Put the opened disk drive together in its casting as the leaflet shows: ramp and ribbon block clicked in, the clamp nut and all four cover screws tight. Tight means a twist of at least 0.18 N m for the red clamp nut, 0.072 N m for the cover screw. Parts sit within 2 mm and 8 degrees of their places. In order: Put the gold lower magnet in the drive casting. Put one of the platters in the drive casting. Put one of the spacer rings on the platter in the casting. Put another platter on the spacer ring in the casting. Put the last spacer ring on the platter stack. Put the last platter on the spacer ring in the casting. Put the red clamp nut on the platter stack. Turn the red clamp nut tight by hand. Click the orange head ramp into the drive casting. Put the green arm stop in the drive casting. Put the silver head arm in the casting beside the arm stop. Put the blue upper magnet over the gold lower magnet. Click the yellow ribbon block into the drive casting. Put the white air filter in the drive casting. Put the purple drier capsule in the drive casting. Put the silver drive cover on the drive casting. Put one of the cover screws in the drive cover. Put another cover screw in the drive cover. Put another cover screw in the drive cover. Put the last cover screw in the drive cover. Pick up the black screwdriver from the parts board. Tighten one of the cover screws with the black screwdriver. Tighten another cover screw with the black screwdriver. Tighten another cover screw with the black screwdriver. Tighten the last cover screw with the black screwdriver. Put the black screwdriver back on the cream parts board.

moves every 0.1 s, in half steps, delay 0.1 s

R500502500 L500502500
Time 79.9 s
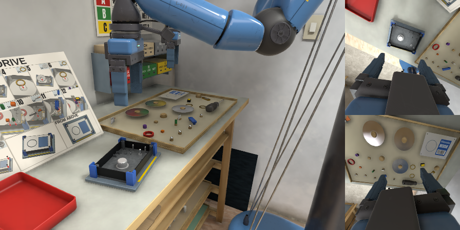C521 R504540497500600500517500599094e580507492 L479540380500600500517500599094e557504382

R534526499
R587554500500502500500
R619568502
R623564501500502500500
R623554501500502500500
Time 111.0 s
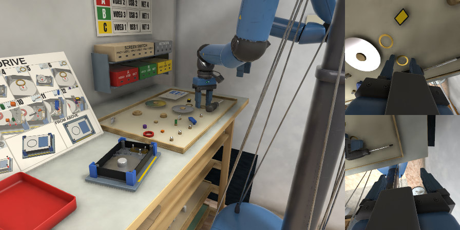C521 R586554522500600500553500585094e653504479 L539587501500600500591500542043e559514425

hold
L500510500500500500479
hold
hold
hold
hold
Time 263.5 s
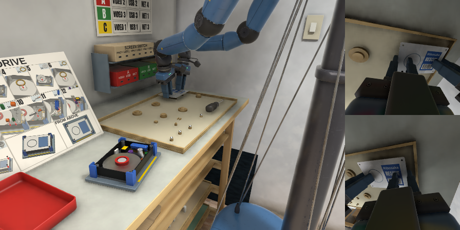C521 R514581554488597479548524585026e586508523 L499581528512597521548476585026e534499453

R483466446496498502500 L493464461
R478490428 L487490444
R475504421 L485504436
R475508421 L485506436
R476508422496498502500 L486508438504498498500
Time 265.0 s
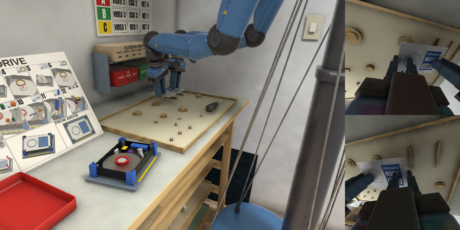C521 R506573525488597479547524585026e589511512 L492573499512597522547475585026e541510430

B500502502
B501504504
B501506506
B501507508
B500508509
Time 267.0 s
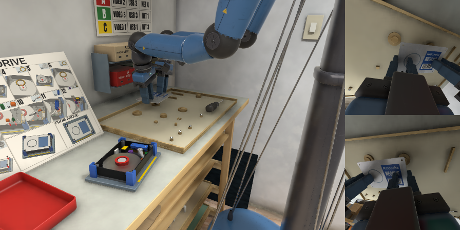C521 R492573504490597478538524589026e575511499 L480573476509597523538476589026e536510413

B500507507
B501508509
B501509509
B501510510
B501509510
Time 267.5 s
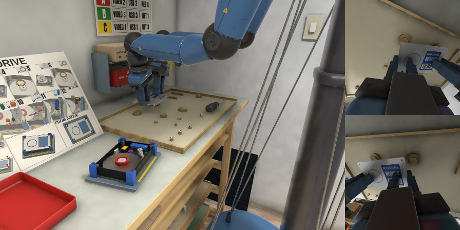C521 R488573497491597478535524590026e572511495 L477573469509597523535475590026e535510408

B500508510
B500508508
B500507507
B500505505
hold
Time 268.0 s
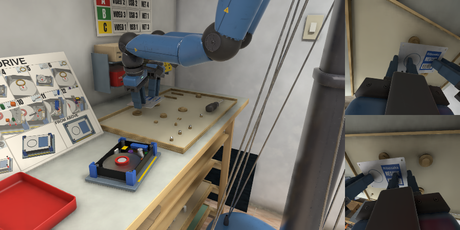C521 R484573489492597477532524591026e568511490 L474573461508597523532475591026e534510401

hold
hold
hold
hold
hold
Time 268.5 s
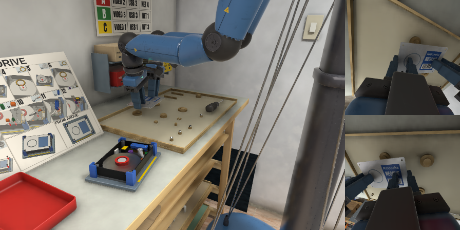C521 R484573489492597477532524591026e567511489 L474573461508597523532476591026e534510401

R495506472 L501506489
R492506454496498501500 L499506471
R490506436 L497506453
R489506421 L495506439
R489506413 L494506430502498499500
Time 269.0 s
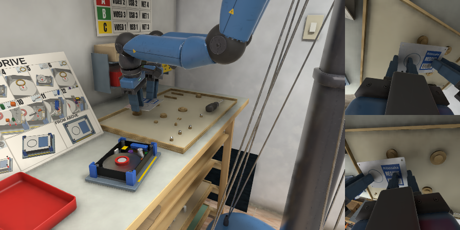C521 R483573480492597477532524592026e567511487 L473573452508597523532475591026e536511397

R488506411496498501500 L496508428
R487506414 L496508428
R487506414496498501500 L494508430
R487504414 L494508430
R487504414 L494508430
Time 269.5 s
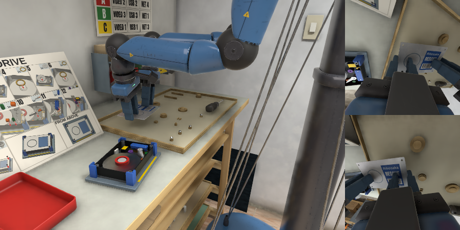C521 R481573459493597478531524592026e565510481 L471573431508597523531476592026e541513390

R487504414494498502500 L494506430504498499500
R486504412 L494508428
R486504412496498501500 L494508428
R486504412 L496508428
R487504414496498501500 L496508428502498499500
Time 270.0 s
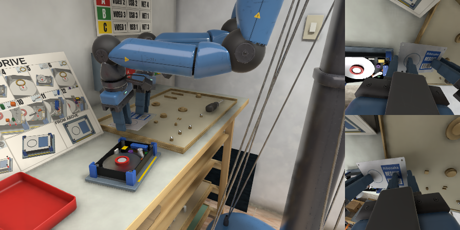C521 R478573438493597478530524592026e559507474 L469573409508597524530475592026e543514385

R487504414 L496508430
R487504414494498502500 L496508430
R487502414 L494508428
R486502412496498501500 L494510428
R487502414 L496510430502498499500
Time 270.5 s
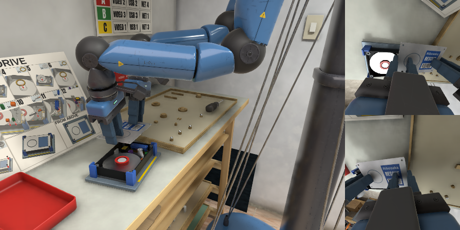C521 R476573417493597477530524592026e552502465 L466572388507597524530475592025e542514382

R487502416496498501500 L497508432
R489502421 L497508438
R492504442 L499510458
R494506462 L501514479
R495504478 L503512495
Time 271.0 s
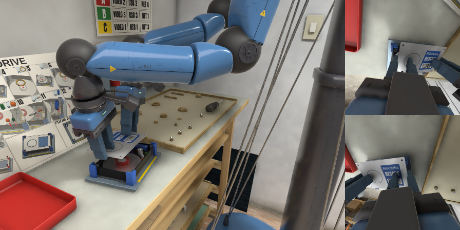C521 R474574400493597477529524593026e543492453 L465573372507597524529475593025e538513378

hold
hold
hold
hold
hold
hold
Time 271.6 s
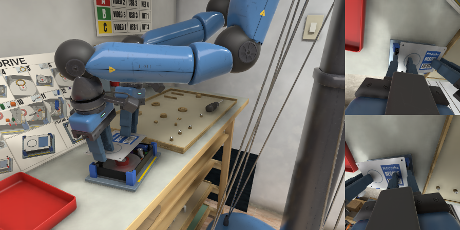C521 R474574399493597477529524593026e542491452 L465573371507597523529476593025e538513377

R506508487 L514514504
R515514482496498501500 L525520498
R520518479 L530524496
R520518479 L530524495
R513516483 L521522500
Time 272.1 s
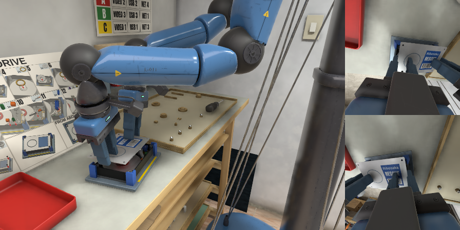C521 R477576398494597477528524593026e544492452 L468575369507597523529476593026e541514378

R505514488 L512522505
R497514490 L506522506
R495514491 L504520507
hold
hold
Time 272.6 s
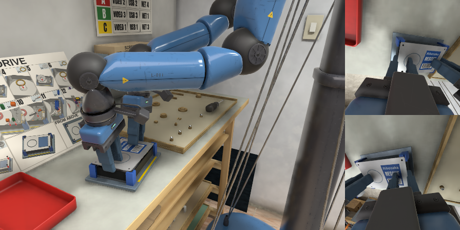C521 R479579396494597477528524593026e545492451 L470578368507597523529476593025e542514378

hold
R498506494 L503510503
R499506498 L503510501
R501506502 L501510497
R502506506 L501508496502498499500
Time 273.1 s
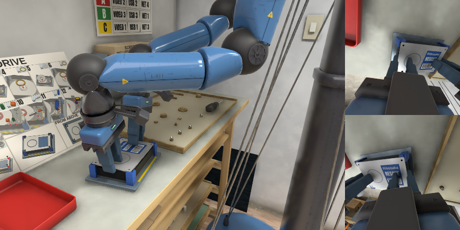C521 R479579397493597476528524593025e545493451 L470579368507597524529475593024e542514378

R502504508 L500504494
R502502508 L500502494
R502496506 L498496494
R501490504 L499488496
R501486502 L499484498
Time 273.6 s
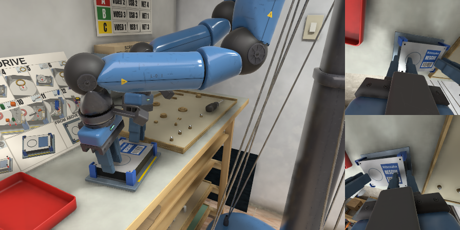C521 R480577398493597475528526593024e547496454 L470577366507597525528474593024e541514377

R500486500 L502486499
R500492500 L500494500
R500500500 L501500502
R500506500
hold
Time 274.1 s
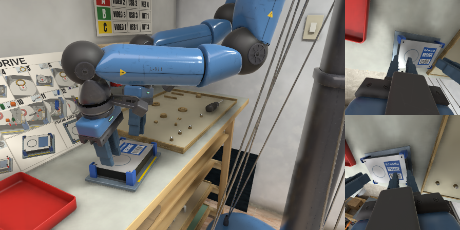C521 R480573398493597475528526593024e549497455 L470573366507597525528474593024e542514377

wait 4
L501508497
hold
hold
hold
R513504513 L508502512498506501504
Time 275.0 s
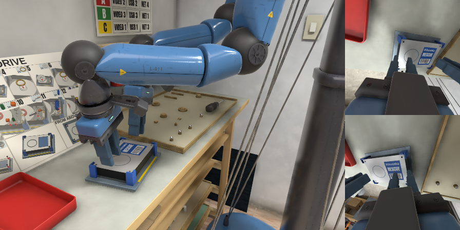C521 R479573398493597475528526593024e549497455 L470573366507597525528474593024e542514377

R526502529502500499503 L517500526496512501506
R547500554504502499500 L536502553495524504500
R564494574506502498506 L553504579492534507511
R580492590506502498500 L566506599490542509500
R586490598508502498503 L570508606489546510504
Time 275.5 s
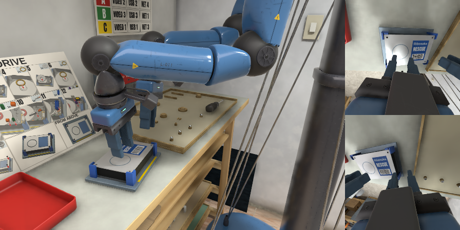C521 R488571409494597478529523593030e560506463 L477572377508598519544479587035e551515381

R587492600508502498500 L570508606489548510500
R587492600508504498500 L568508606490548509500
R586492598509504495500 L565510603490546509500
R585492599509504495505 L561510598492544509500
R585492601507502496500 L551512580494536506500
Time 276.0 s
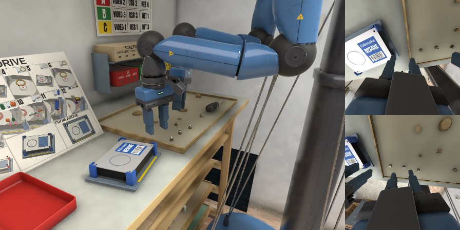C521 R512565436495599484532516593033e586515480 L495572406504600504579494561039e569515380

R588492602508502498500 L539514561495528504500
R587492600510504497500 L522522535499516503500
R587490600509504495500 L507528515
R586490598509502495500 L501524502
R587492600510502497505
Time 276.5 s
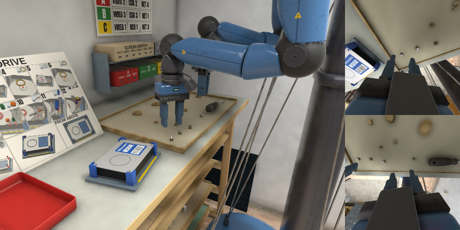C521 R535560464497600491535510593038e613514489 L504575420500600499591500542039e570514375

R587492600510504497500 L500508500
R584490597508504498500
R574492585508502498500
R563496570508502498497
R543502549
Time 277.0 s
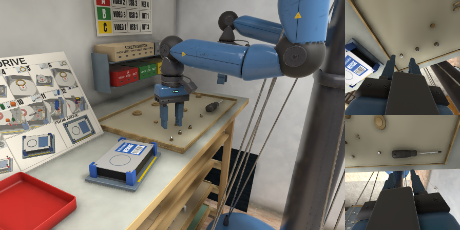C521 R557555490498600497537503593043e636506477 L504575420500600500590500543039e570514375

R524504530503500497500
R509506516
hold
hold
hold
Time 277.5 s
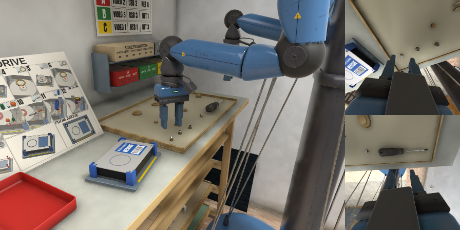C521 R563554498500600499538501593040e637504467 L504575420500600500590500543039e570514375

hold
hold
R500508500 L501520496500500500482
L502532493498500501480
L502536493
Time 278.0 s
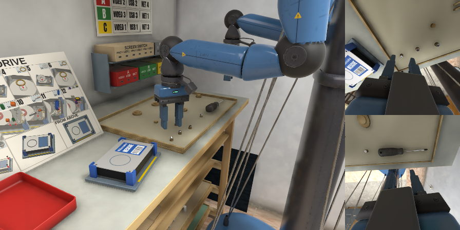C521 R563554498500600500538500593040e637504467 L504576420500600500590500543039e570514375

L502534493500500500500
L501530496
L499528498
L498524501
L500522500
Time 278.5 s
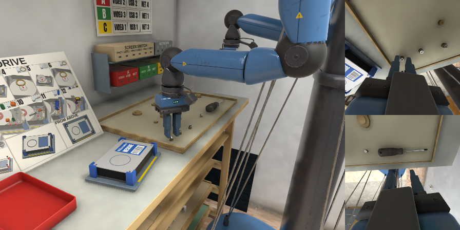C521 R563554498500600500538500593040e637504467 L504583418500600500590500543019e570514375

L500516500
hold
hold
L500508500500500500481
hold
hold
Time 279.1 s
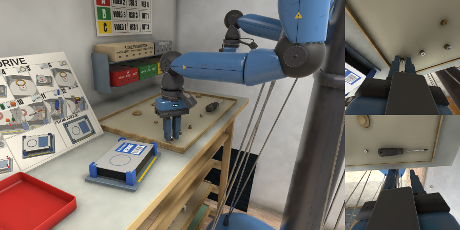C521 R563554498500600500538500593040e637504467 L504585418500600500590500543018e570514376

hold
hold
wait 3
L502492499
L499474498
L492454496
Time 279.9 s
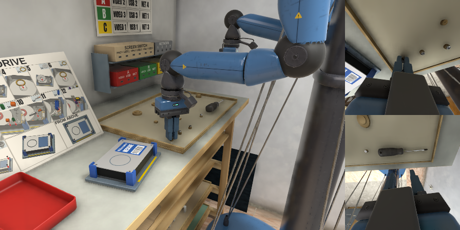C521 R563554498500600500538500593040e637504467 L504584418500600500590500543008e570514375

L480444492500496500500
L446460476500484500500
L411486459499472498500
L394502450499466498500
L391508449498466501500
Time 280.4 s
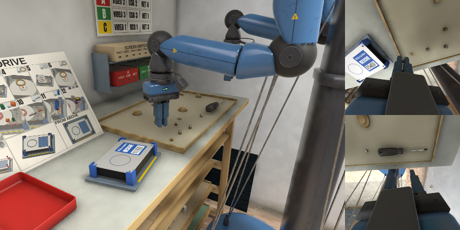C521 R564554498500600500538500593040e637504467 L493572413501600500585499553008e566515380

L405510455498472501500
L425508463499478503500
L452510476499484503500
L472516486498490501500
L487522494
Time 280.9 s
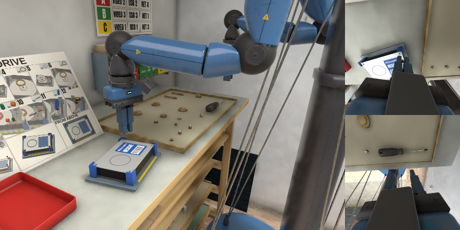C521 R563554498500600500538500593040e637504467 L471572402500600500570500571008e549515385

L496522499
hold
hold
L500508500
hold
